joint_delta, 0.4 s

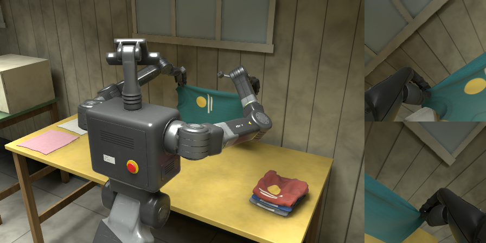R joints 80 19 -54 68 30 -68 39, 720 -132 353, 37 0 -93, 93 1 37, 0, tips 14 41 124, 22 50 125, 2 50 126, -13 47 122, -28 49 109. L joints 83 34 -59 71 42 -61 35, 718 243 351, 37 0 -93, -93 -1 -37, 0, tips 16 -38 125, 22 -52 126, 6 -51 126, -13 -47 121, -28 -49 109. Torso joints 338. Base. Camera -831 -707 905, 78 49 -39, 52 -85 -2

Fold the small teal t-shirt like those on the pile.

Rt507542475i495474486m503486492r500500500l500500500 Lt506456473i496527486m499514492r500500500l500500500 B500500500
